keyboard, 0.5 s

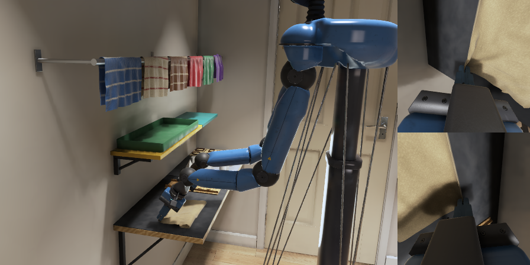R -88 674 1603, -51 85 15, -82 -53 23, 2. L -148 675 1383, -51 85 15, 82 53 -22, 2. Base. Camera 1468, 0 22 98, 100 -2 0

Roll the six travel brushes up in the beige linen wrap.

R> d2 f11 L> d2 f11 s1 z2
